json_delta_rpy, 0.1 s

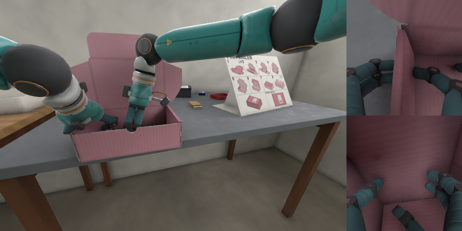R 549 -2 21, 1 29 -96, -99 15 3, 74, tips 0 -45 145, 12 46 146, -12 45 147. L 588 101 24, 67 -3 -74, -3 -100 1, 23, tips 0 21 128, 12 -19 128, -12 -19 128. Base. Camera 188 -26 203, 90 -26 -36, -28 -96 0

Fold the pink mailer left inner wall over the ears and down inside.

{"left": {"position": {"x": 0.0, "y": 1.0, "z": 0.2}, "grip": 0.06, "thumb": {"thumb_x": 0.0, "thumb_y": -1.9, "thumb_z": -0.4}, "index": {"index_x": 0.0, "index_y": 1.5, "index_z": -0.1}, "middle": {"middle_x": 0.0, "middle_y": 1.7, "middle_z": -0.2}}}
